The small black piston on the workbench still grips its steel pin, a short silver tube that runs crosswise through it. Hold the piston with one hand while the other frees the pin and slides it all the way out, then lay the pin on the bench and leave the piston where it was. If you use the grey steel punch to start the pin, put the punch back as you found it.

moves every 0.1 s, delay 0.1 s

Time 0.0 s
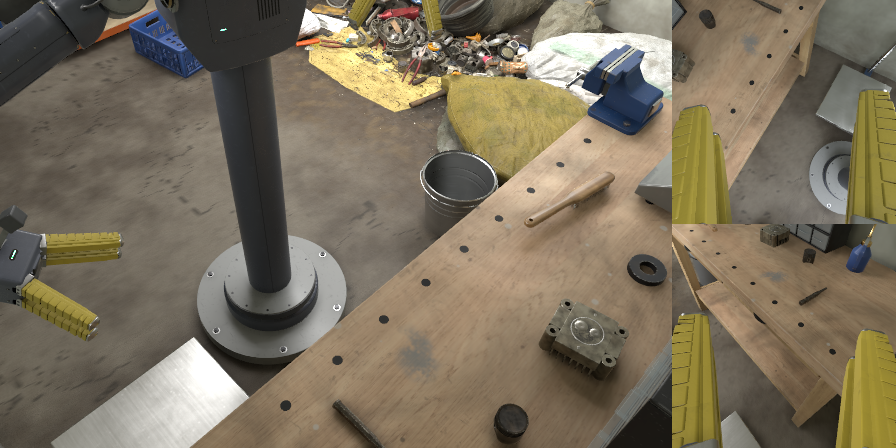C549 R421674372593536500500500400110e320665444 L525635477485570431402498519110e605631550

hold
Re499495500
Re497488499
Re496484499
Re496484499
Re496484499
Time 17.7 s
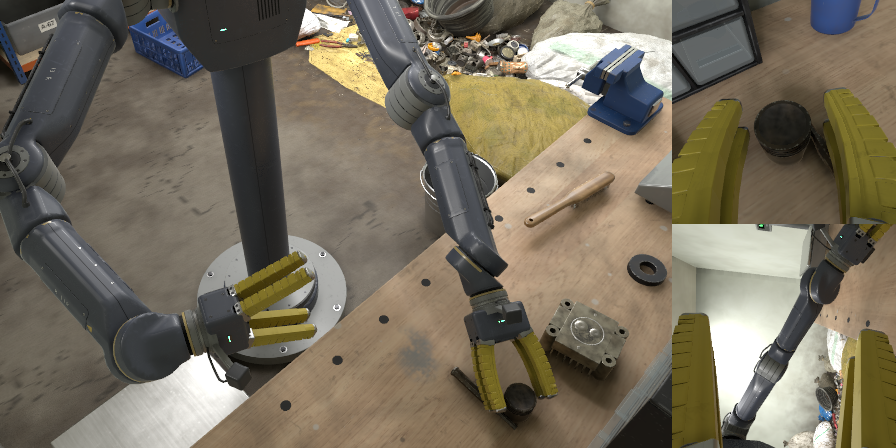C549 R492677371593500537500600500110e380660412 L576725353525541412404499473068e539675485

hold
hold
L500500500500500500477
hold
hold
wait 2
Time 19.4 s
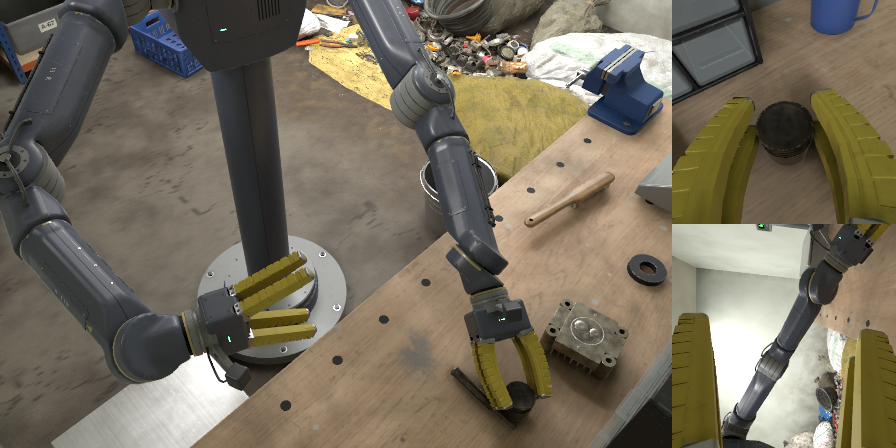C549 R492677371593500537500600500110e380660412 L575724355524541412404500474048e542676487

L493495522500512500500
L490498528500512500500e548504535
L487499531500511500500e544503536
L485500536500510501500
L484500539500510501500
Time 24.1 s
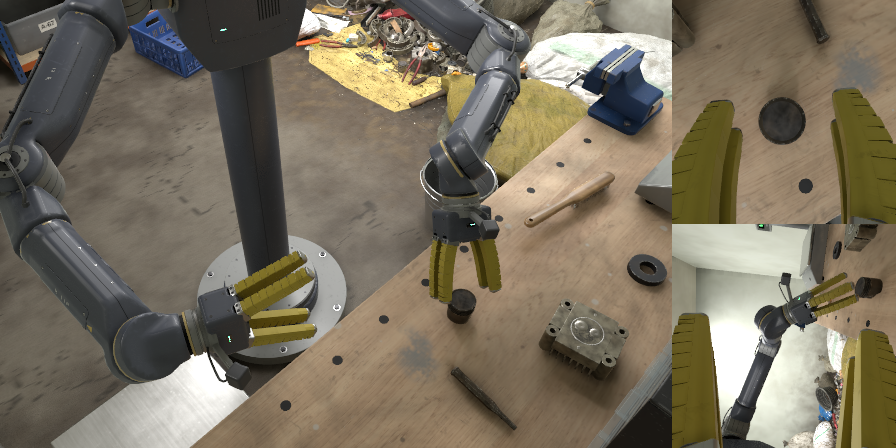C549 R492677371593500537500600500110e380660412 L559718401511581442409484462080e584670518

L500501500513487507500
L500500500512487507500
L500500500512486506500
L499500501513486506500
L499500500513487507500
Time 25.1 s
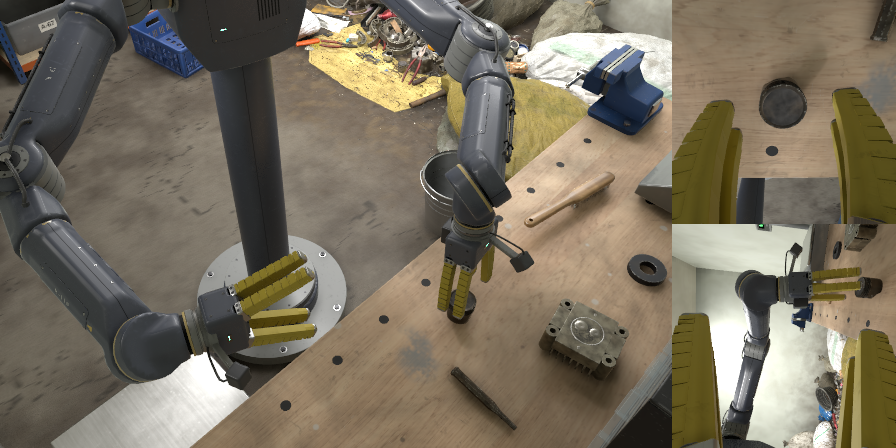C549 R492677371593500537500600500110e380660412 L558719402505599488444493418080e567657496

L499500500509491504500
L500500500506494502500
L501499500503497501500
hold
hold
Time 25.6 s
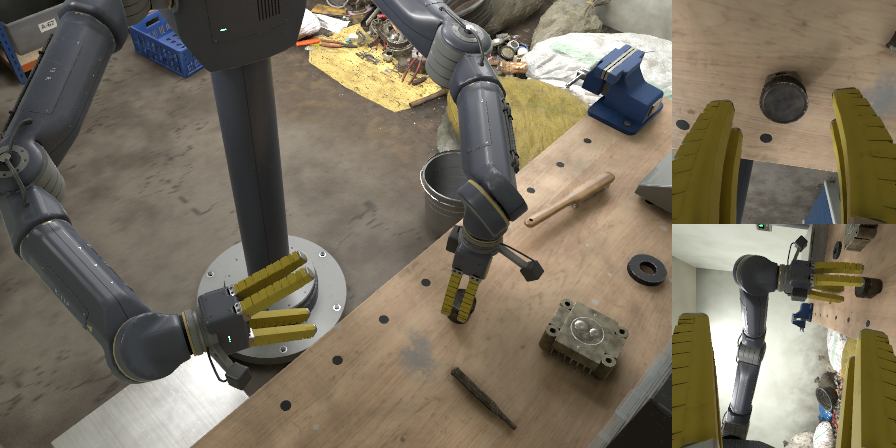C549 R492677371593500537500600500110e380660412 L558718402500600500454500411080e556653488

hold
L500506500
L500512500500499500500
L500519500500498500500
L500523500
L500525500500499500500
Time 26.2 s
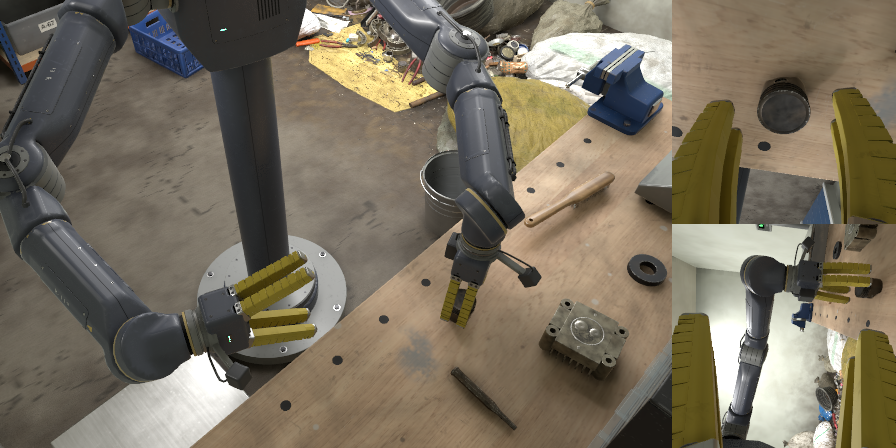C549 R492677371593500537500600500110e380660412 L558724402500600500456500410080e555656487

L500523500
L500517500
L500512500
L500505500
hold
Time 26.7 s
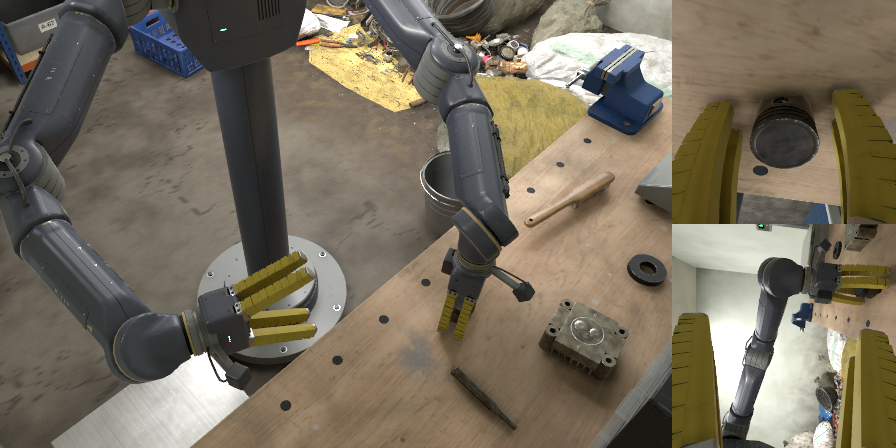C549 R492677371593500537500600500110e380660412 L558734402500600501456500410080e552662487

hold
hold
L500500500500500500460
L500500500500500500460
L500500500500500500460
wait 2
L501500500500500500460
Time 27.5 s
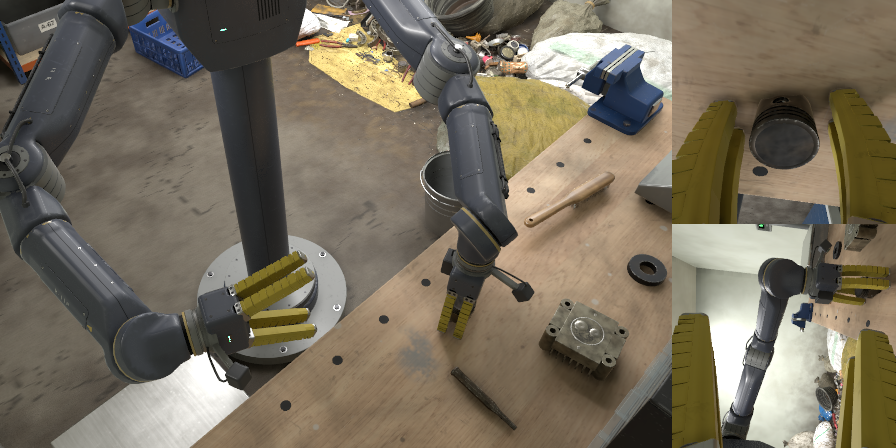C549 R492677371593500537500600500110e380660412 L558734402500600500456500410071e552662487

L501500500500500500460
L500500500500500500460
L499500500500500500460
L500500500500500500490
L500500500500500500490
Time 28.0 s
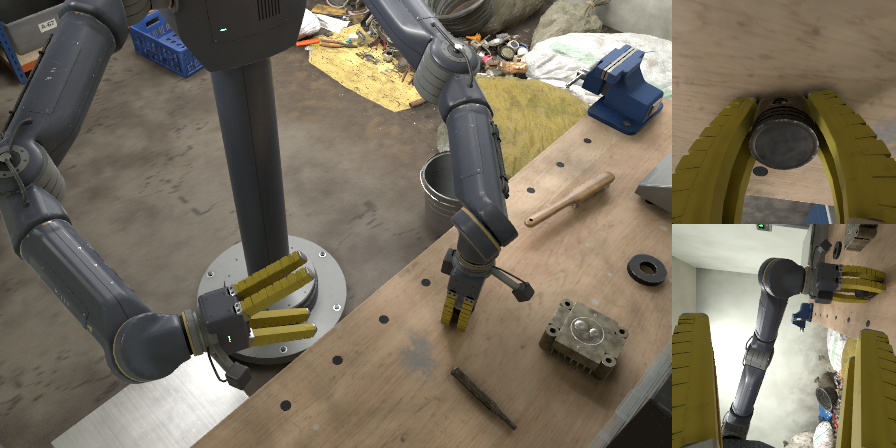C549 R492677371593500537500600500110e380660412 L558733402500600500456500410041e552662487

L500501500500500500490
L500501500500500500490
L500501500500500500490
L500501500500500500490
hold
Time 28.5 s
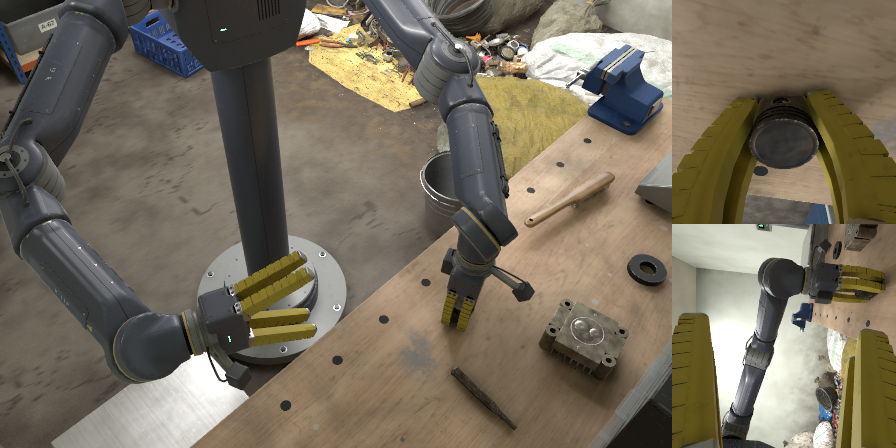C549 R492677371593500537500600500110e380660412 L558733402500600500456500410039e552662487

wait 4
L500493500
L500484499
L499472499498500501500
L495468499495501503500
L492473499491501507500
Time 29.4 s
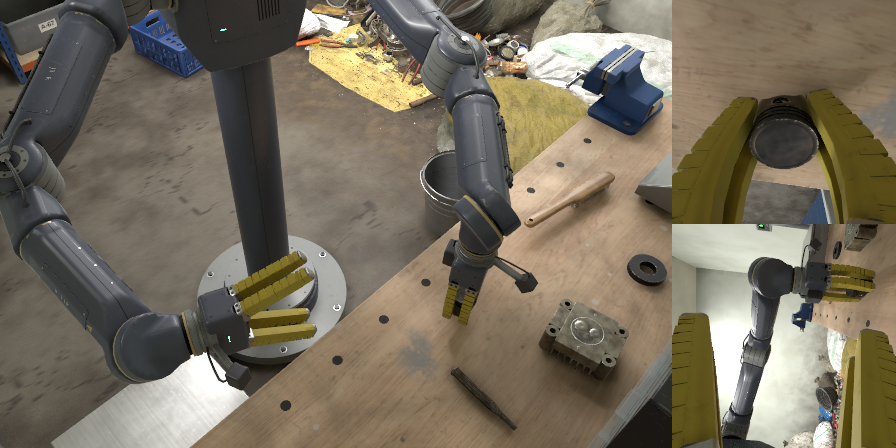C549 R492677371593500537500600500110e380660412 L558726402499600498456498410039e555659488

L488481497488502510500
L486487497486503511500
L485489497484503511500
L485491497484503512500e520529527
L485491497484503512500
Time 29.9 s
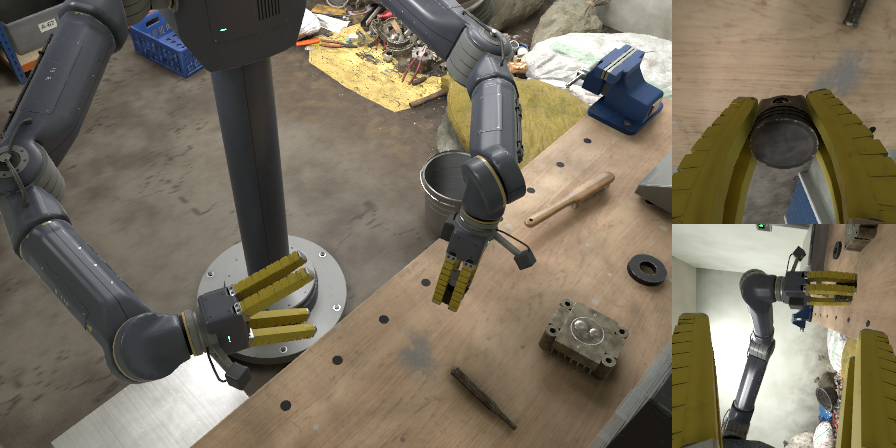C549 R492677371593500537500600500110e380660412 L551717400482595475455470416039e569662499

L485491497484503512500
L486490497484503512500
L485491497484503512500
L485491497483502511500
L485491498483502511500
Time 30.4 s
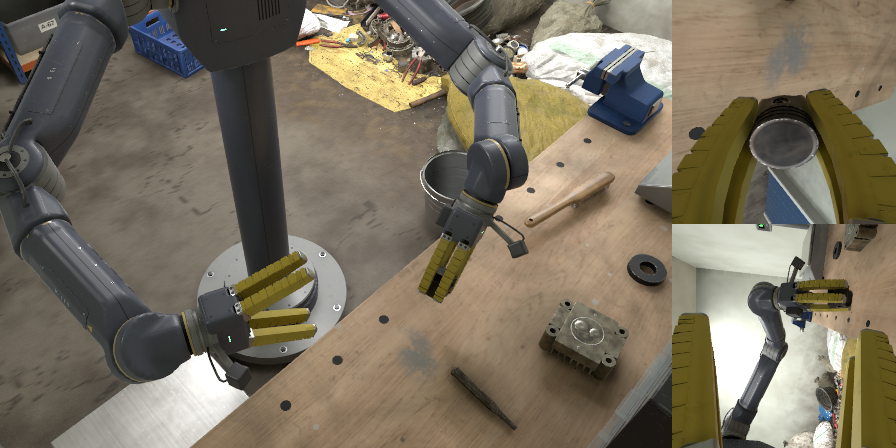C549 R492677371593500537500600500110e380660412 L543712398462579451460439432039e575677511

L486490498484503512500
L485490497484503512500
R502501501 L485490497484503511500
R509502504 L484490497484503511500
R517503507 L485490497484503512500
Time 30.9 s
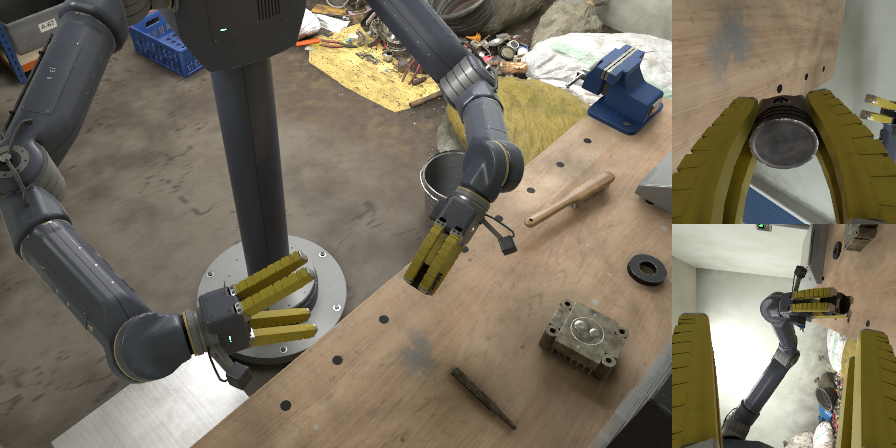C549 R493677372593500537500600500110e380660412 L536706397446553434472415455039e572693520

R525504510 L485491498484503512500
R531506513 L486491498483502511500
R534507514 L486490498483502511500
R534506513 L486490498484502511500
R531505512 L486491498486503510500
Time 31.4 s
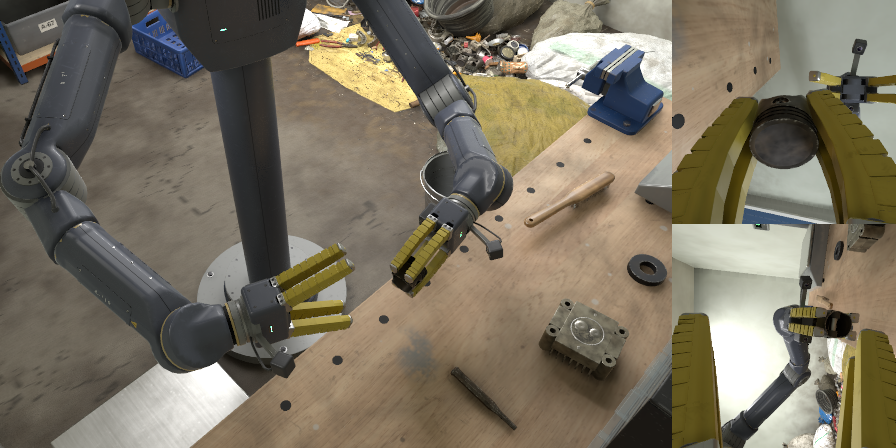C549 R507680378593500538500600500110e388663412 L528701396435520426489402483039e563707523

R527505511 L488492498488502509500
R518504507 L493495499492501506500
R510502504 L496497500495501503500
R503501501 L498499500
hold
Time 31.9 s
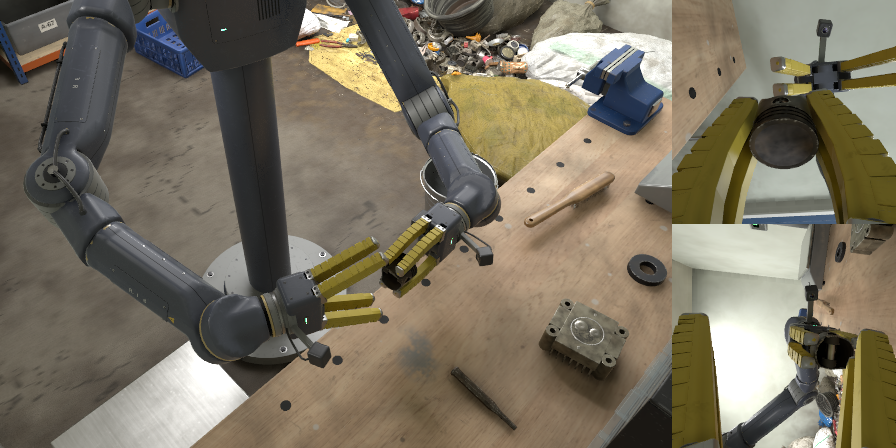C549 R518682382593500537500600500110e396665412 L524698395432500427500400500039e553714523

hold
hold
R503500503
R506500507
R511500512e503499500
R515500516e504499500
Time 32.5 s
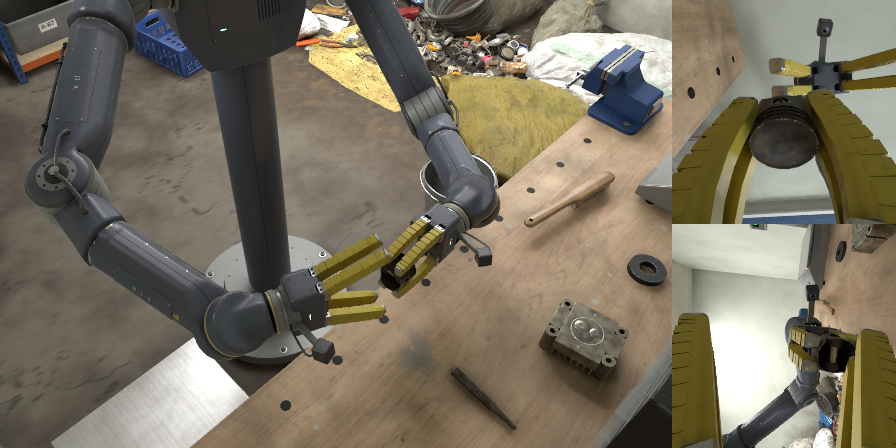C549 R519682384593500537500600500110e396666412 L524698395432500427500400500039e553714522

R516500517
R514500515
R510500510 L499500499
R507500507 L498500498
R504500505 L497500497
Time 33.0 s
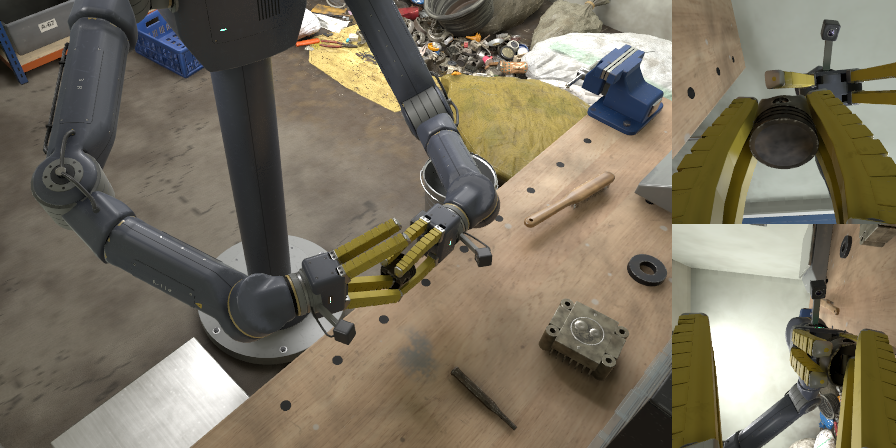C549 R526682391593500537500600500110e398666412 L523698395432500427500400500039e553714522

R504500505 L496499496
R505500506 L495499496
R505500507 L495499495
hold
hold
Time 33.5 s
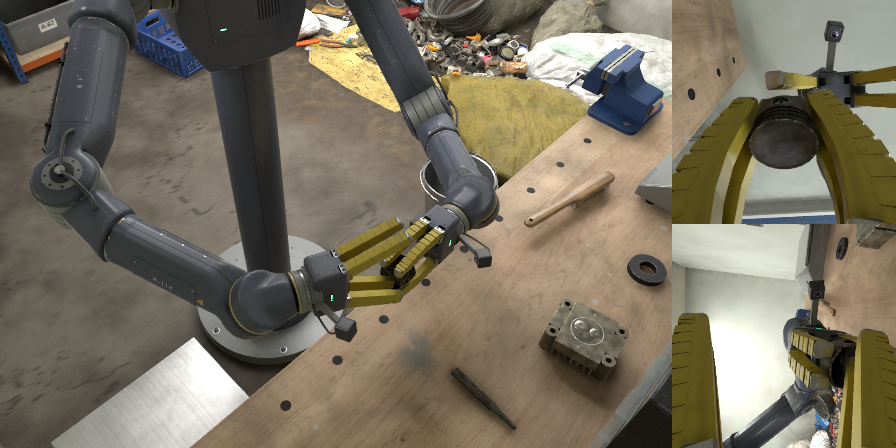C549 R527682391593502537498600498110e398665412 L523698394432500427500400500039e553714522

hold
R506499507 L494499496
R506499508 L494499495
R507499509 L493499494
R508499510 L492498493
hold
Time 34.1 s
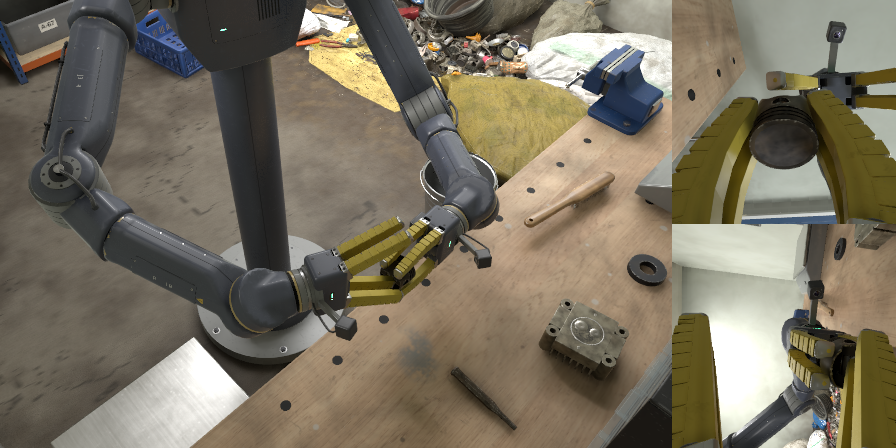C549 R527682391593504537498600496110e398665412 L523699394432500427500400500039e552714522

L491498494
R508500511
hold
hold
hold
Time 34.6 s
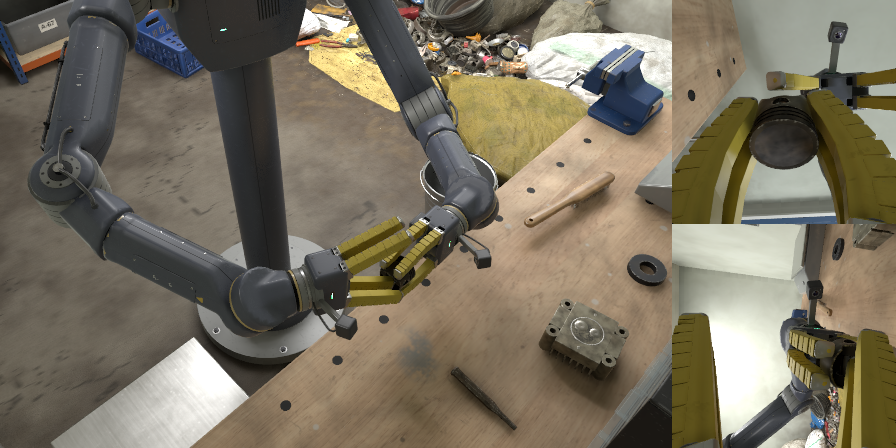C549 R527682391593505537497600495110e398664412 L523699394432501426500400499039e552714522

L491498493
hold
hold
R509499511
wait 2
R507499509 L492499495
R504499507 L494499497
R499499501 L497499499
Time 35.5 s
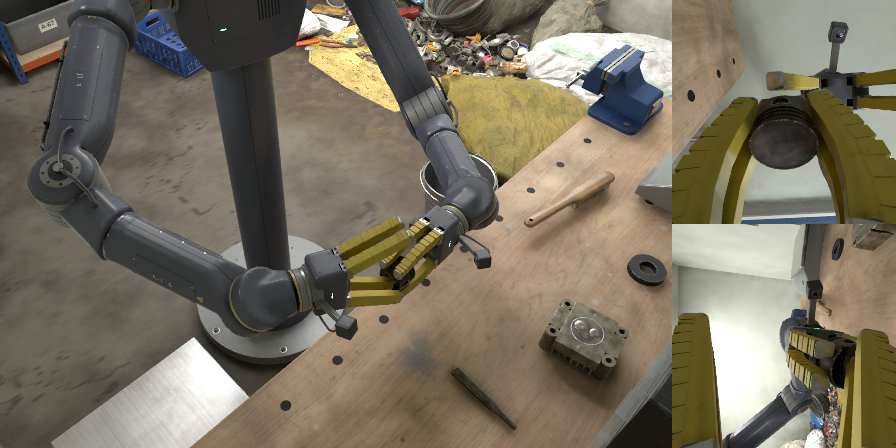C549 R527682391593505537497600495110e398664412 L523698394432500426500400500039e552714522

R492500493 L500499502
R484501483 L503500503501500500500
R478501475501501499500 L507502505503499499500
R481503475496503500500 L510504504507497498500e509499507
R488505479491505502500 L514505504511495497500
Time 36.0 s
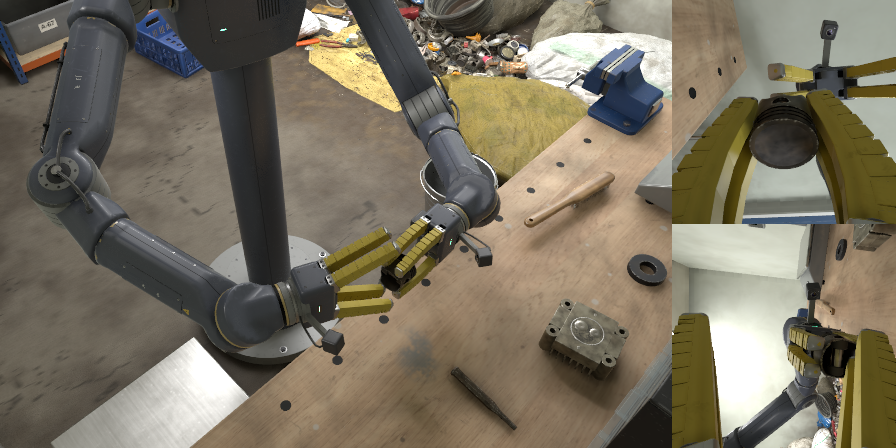C549 R521682385593501537499600499110e397665412 L524699395432502426499400498039e554714523

R495507484487507503500 L517507505514493495500
R500508488485508504500 L519508505516493494500
R503510490484508505500 L519509505517493494500
R504510490483508505500 L520509505518493494500
R504509490483509505500 L520509505518492494500
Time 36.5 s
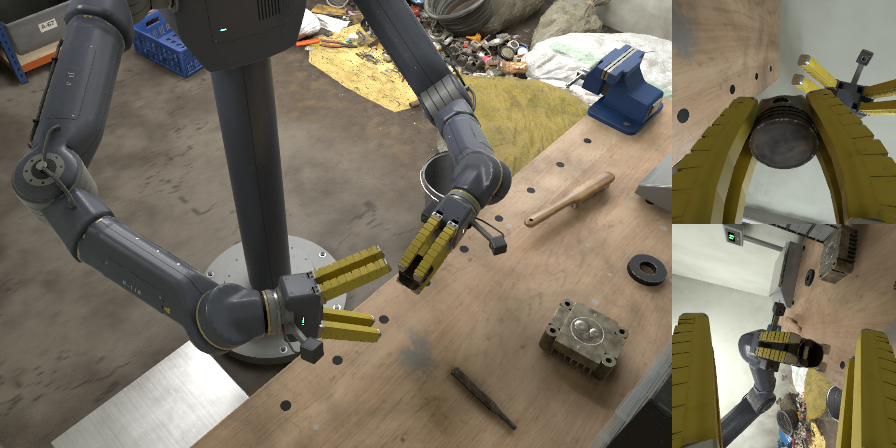C549 R518686377596514524492597477110e392663411 L533703398442526423493404473039e564708527

R503510489483509505500 L520509505518492494500
R503510489483509505500 L520509506517492494500
R504510490483509505500 L520509506517493494500
R504509491483509504500 L519508506518493495500
R503509490483509504460 L519508505518493494500
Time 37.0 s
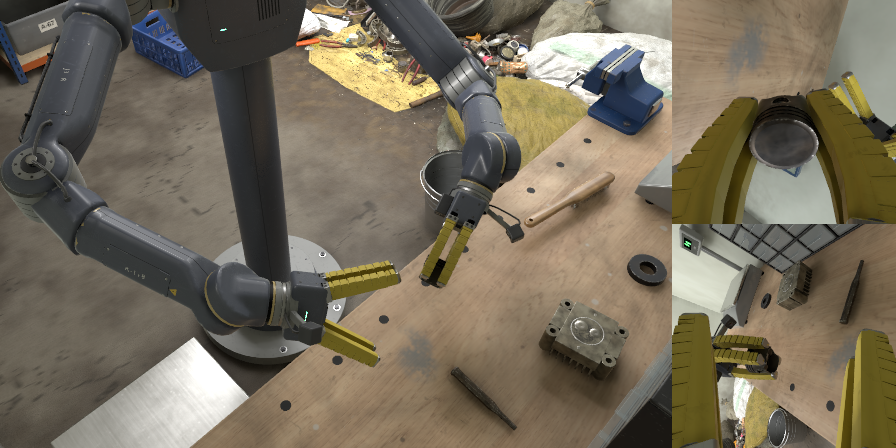C549 R521691371596526503479584450110e389660411 L543708401457555428490418443039e575697526

R503510490483509505460 L520509506518492494500
R505510490483509505460 L520509506517492494500
R510513491484508506460 L520508506517493494500
R517515493485509507460 L519508506518493494500
R525517496485509509460 L519508506518493494500
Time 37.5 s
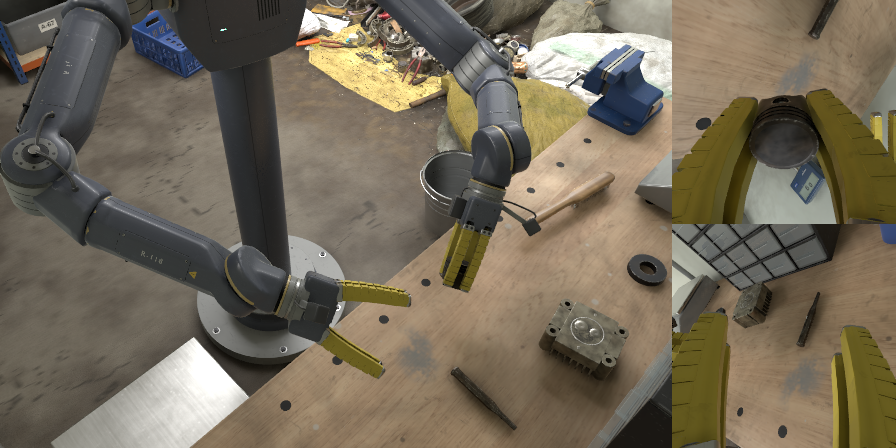C549 R523697366593531479463563432084e392654410 L554712404473579445493441420039e579683520

R529519497485509510470e556463500 L519508506517492494500
R531521496486510510500 L520508506517492494500
R532522496486510511500 L519508506518493494500
R533520497485510511500e566487514 L519508506518493494500
R533520497485510511500e560502517 L519508506517492494500
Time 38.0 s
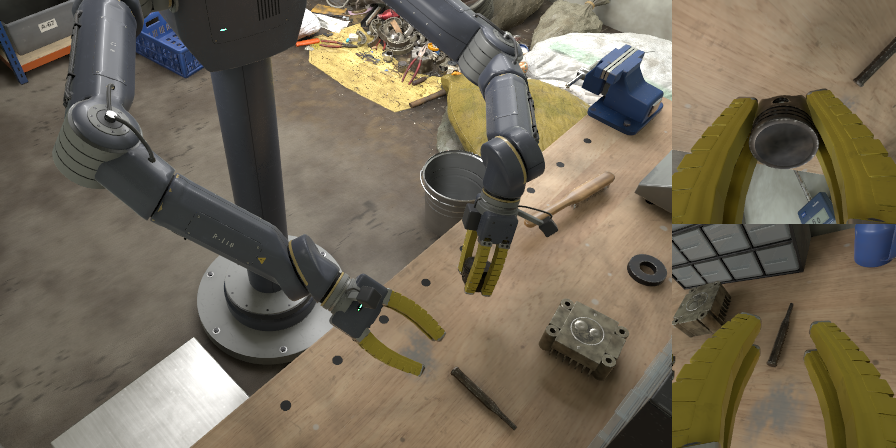C549 R538707364582536456444536426041e420639411 L564717407487595470500470405039e578669510

R532522498486510510500e555515519 L518508506516493494500
R532521498486510510500e550523521 L517508505515493494500
R528518499488508509500e542526521 L514510505512495495500
R521515500491507507500e531525518 L509513503508497497500
R513509500495505504500e517519511 L504516502504498498500
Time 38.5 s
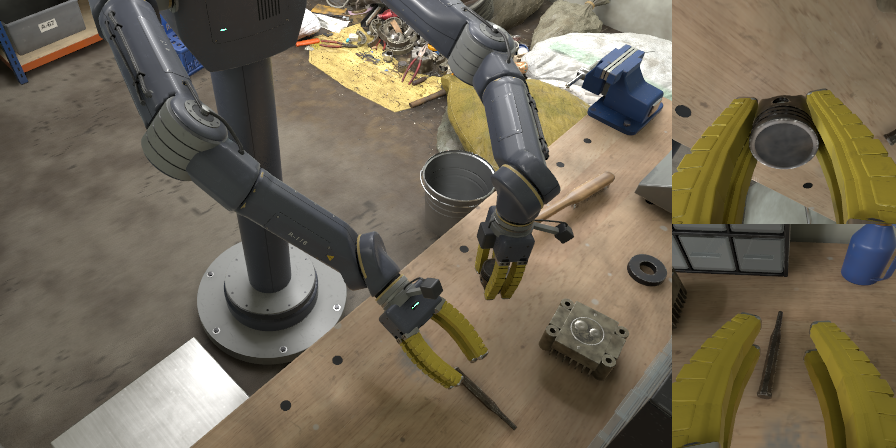C549 R554717363567535435429506430041e446647421 L573722410498600496511496401039e569660498

R506505501498502502500e506512505 L501518500
L500519500
L499517500
L499514500
L500509500
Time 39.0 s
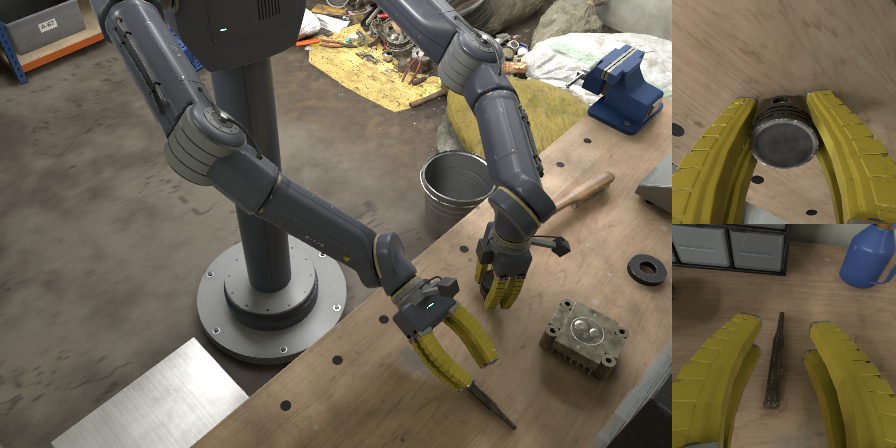C549 R558719363563535431426500433041e450652424 L574731410500600500513500401039e565663496

L500505499
hold
hold
hold
R503504498500501500500 L500501500500500500500
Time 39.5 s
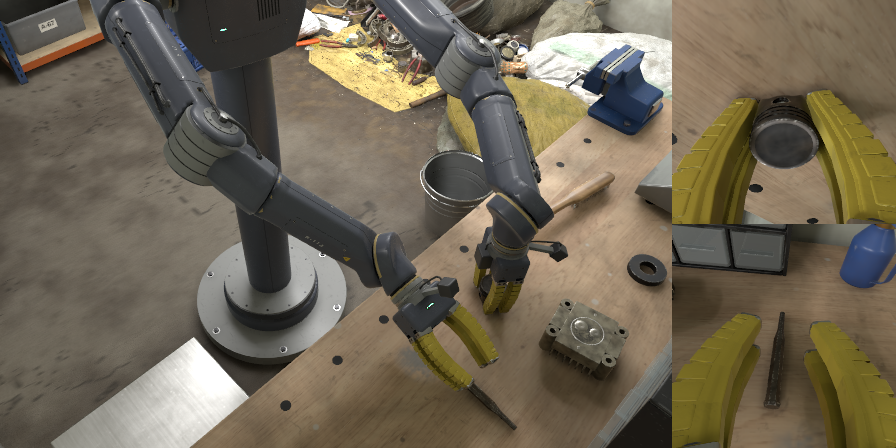C549 R558719363563535431426500433041e450652423 L574733410500600500512500401039e564665495

R505509496e505516506
R508517495500502500500e508526510
R507521492500503500500
R507521495
R505517497
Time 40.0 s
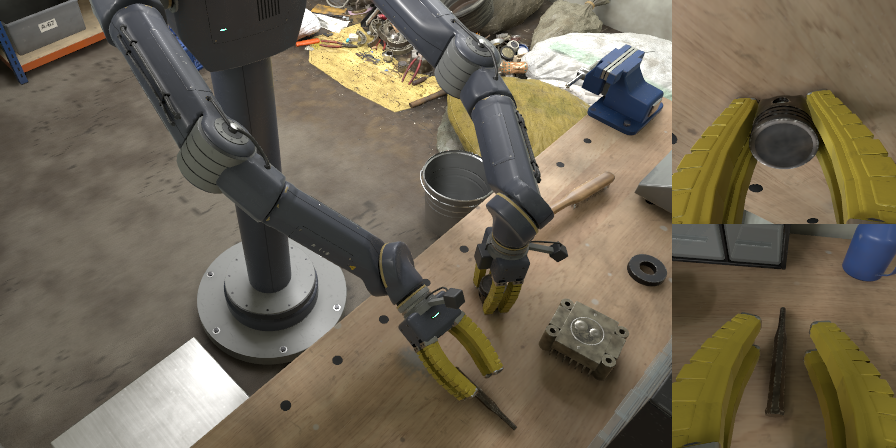C549 R560725361561535429424500435041e454661428 L574733410500600500512500401039e564665495

R502511498
R500505499499501500500
R500503500500501500497
R500503500500500500508
hold
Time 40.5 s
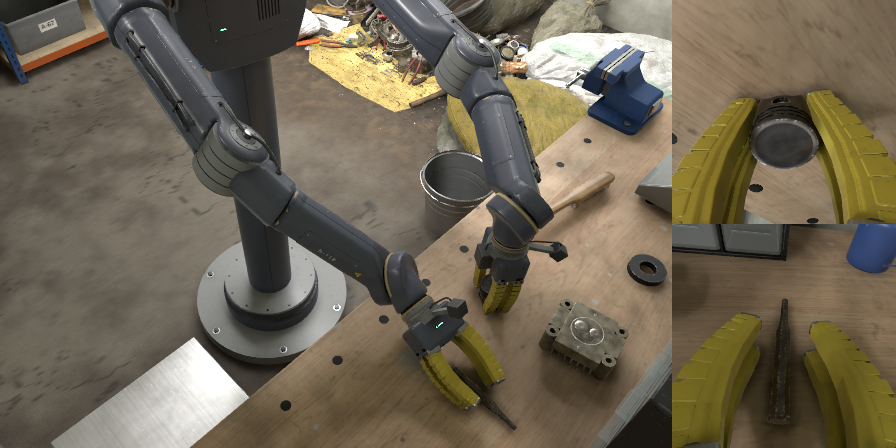C549 R562730360560534428423500436041e457666431 L574733410500600500512500401039e564665495

hold
R500503500500500500490
R500503500500500500490
R500503500501500500490
hold
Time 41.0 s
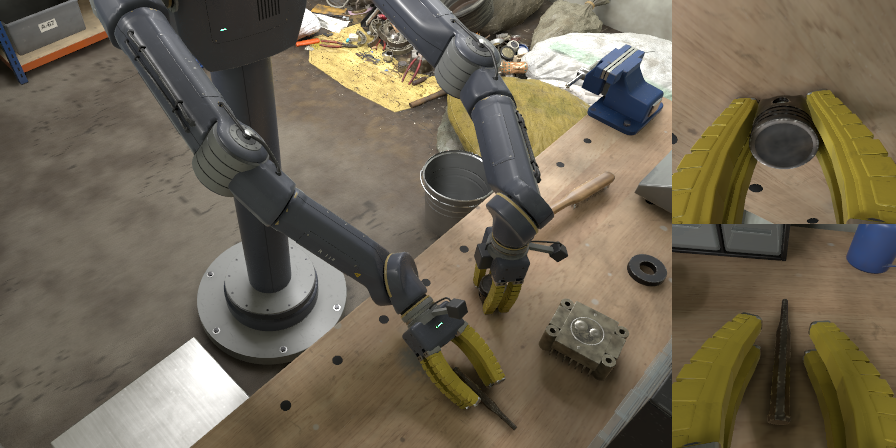C549 R562730360561534428424500435040e457666431 L574733410500600500512500401039e564665495

R500503501500500500505
R501503502500500500508
hold
R500503501501500500490
R500503501501500500490
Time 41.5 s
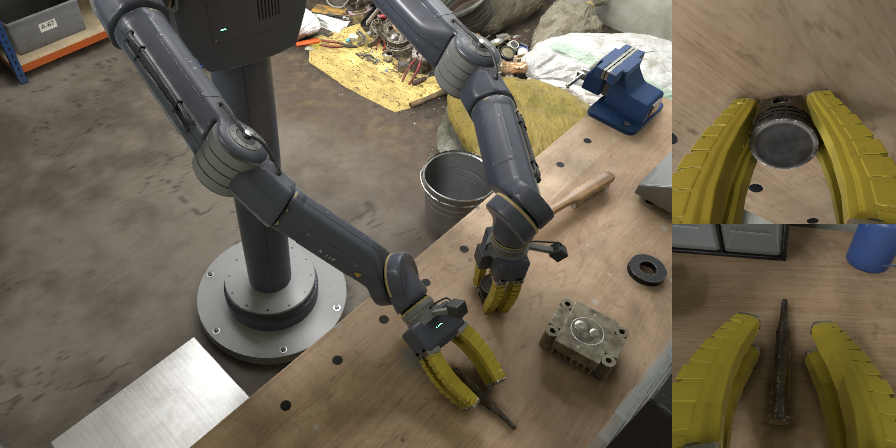C549 R562730360561534428423500436043e457666431 L574733410500600500512500401039e564665495

R500503501500500500490
R500503501500500500490
R500503501501500500490
R500503501501500500490
R500503501500500500490
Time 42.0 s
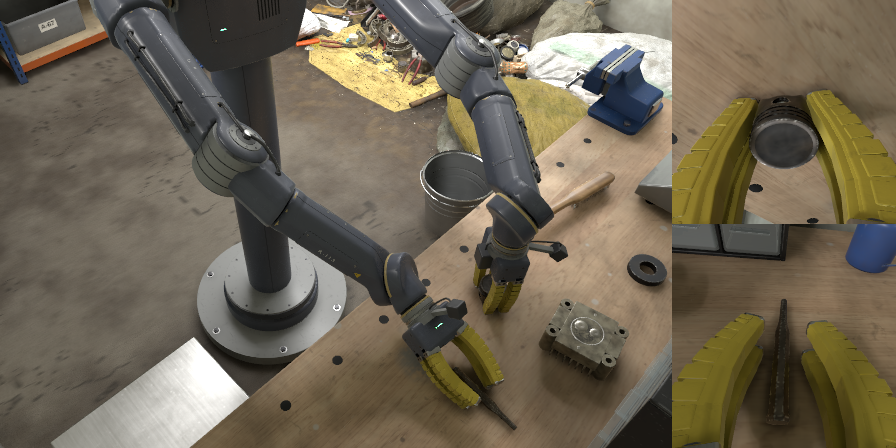C549 R562730359561534428423500436036e457666431 L574733410500600500512500401039e564665495

hold
R500503501501500500470
hold
hold
hold
